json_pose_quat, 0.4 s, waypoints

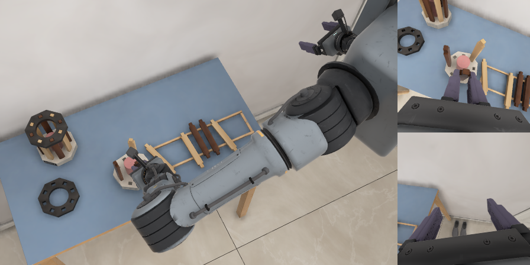R 317 -263 287, 77 -14 -62, -6 -99 15, 94. L 413 418 167, 61 -7 -79, -11 -99 0, 20. Base. Camera -79 687 1493, 30 -33 -90, -70 -71 2
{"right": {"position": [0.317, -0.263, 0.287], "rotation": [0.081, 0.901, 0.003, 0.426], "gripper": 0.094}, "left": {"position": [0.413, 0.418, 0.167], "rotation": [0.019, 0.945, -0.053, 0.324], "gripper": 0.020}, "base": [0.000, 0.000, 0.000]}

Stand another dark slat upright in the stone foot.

{"left": {"position": [0.414, 0.418, 0.165], "rotation": [0.018, 0.945, -0.051, 0.324], "gripper": 0.000}}
